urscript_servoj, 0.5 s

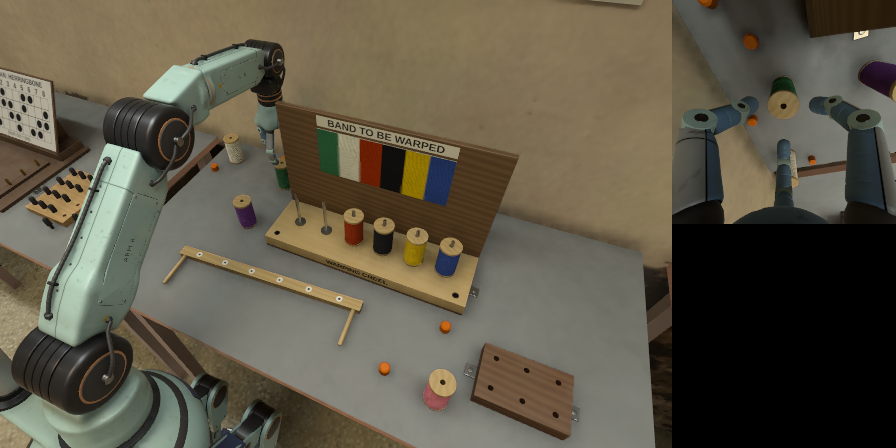R joints -3 37 54 0 79 -132, 610 30 126, -1 0 -100, -71 71 1, 64, tips 0 -40 147, 34 20 147, -35 20 147. Torso joints 192. Base. Camera -62 -487 753, 59 31 -75, 43 -90 -4
servoj([-0.0485, 0.6530, 0.9343, -0.0055, 1.3764, -2.3099])
rq_move(140)
set_thumb([0.000, -0.040, 0.147])
set_index([0.034, 0.020, 0.147])
set_middle([-0.035, 0.020, 0.147])
set_torso([0.192])
set_base([0.000, 0.000, 0.0000])

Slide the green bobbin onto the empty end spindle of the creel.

servoj([-0.0470, 0.6703, 0.9970, -0.0062, 1.2957, -2.3103])
rq_move(165)
set_thumb([0.000, -0.035, 0.146])
set_index([0.029, 0.017, 0.146])
set_middle([-0.029, 0.017, 0.146])
